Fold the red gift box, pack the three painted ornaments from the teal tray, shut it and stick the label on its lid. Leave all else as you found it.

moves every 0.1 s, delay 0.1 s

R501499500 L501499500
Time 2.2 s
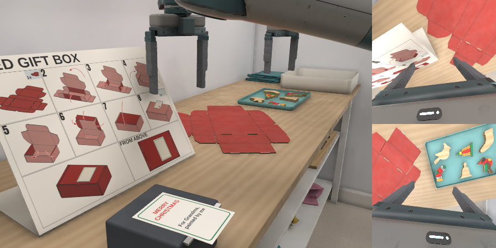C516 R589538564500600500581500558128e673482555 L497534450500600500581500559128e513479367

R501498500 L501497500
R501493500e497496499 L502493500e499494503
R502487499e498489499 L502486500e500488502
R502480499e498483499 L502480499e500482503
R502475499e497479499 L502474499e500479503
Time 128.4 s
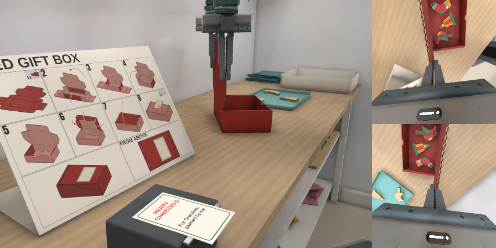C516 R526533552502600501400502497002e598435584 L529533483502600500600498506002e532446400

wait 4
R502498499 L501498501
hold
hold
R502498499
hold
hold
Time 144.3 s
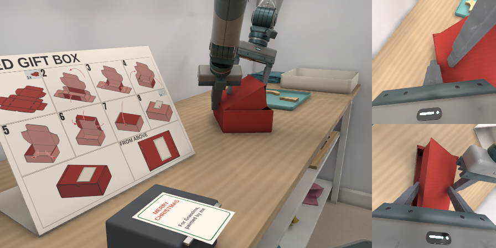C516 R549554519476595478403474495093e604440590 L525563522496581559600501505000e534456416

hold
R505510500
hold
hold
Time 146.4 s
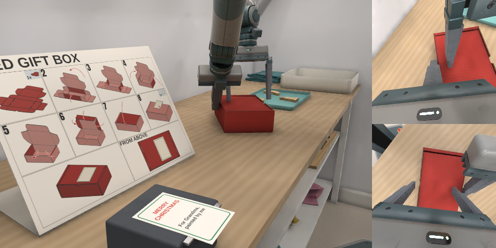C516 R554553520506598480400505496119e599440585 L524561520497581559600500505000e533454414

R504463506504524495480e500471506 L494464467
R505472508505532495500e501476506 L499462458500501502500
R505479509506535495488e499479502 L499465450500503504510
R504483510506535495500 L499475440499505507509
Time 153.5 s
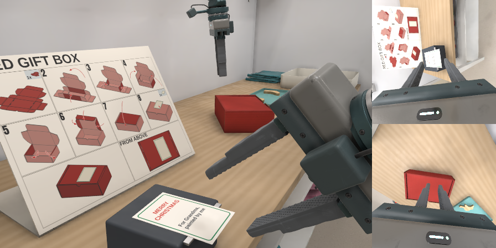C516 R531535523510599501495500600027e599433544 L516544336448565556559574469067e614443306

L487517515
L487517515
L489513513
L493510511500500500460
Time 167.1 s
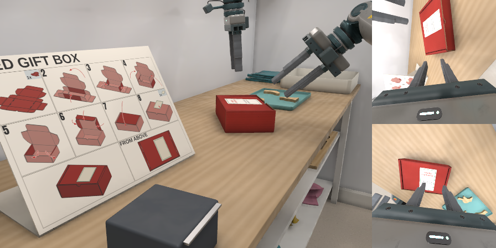C516 R544532530510599500495500600056e607427562 L567539481431569522571570503043e622513384

R502498498
hold
hold
hold
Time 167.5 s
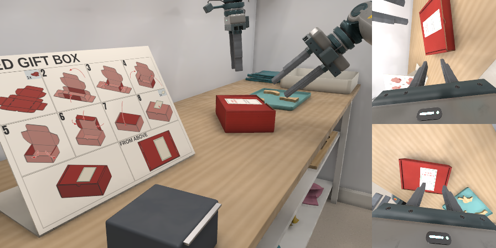C516 R544531530510599500495500600056e607427562 L567539481431569522571570503043e622513384

hold
hold
hold
hold
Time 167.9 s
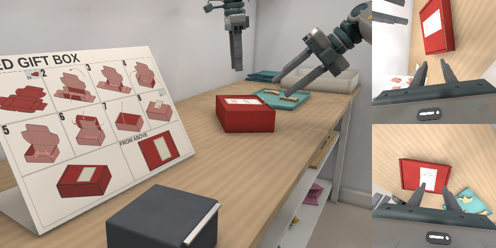C516 R544531530510599500495500600056e607427562 L567539481431569522571570503043e622513384

hold
hold
hold
hold
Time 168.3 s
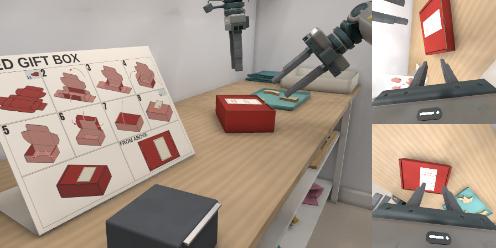C516 R544531530510599500495500600056e607427562 L567539481431569522571570503043e622513384

done
